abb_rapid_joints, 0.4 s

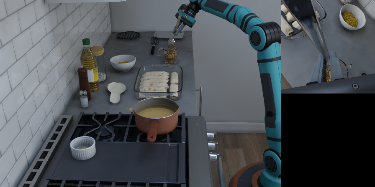R joints 59 14 73 44 91 55, 577 -553 202, 59 35 -73, 78 -46 42, 9. Camera 532 1488 811, 12 -89 -44, -99 -10 -5
MoveAbsJ [58.7,14.2,73.0,43.5,91.2,55.1], vmax, fine, tool0;
g_MoveTo 9.4;

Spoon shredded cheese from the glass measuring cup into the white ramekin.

MoveAbsJ [58.7,15.6,75.3,45.1,87.8,58.7], vmax, fine, tool0;
g_MoveTo 0.3;
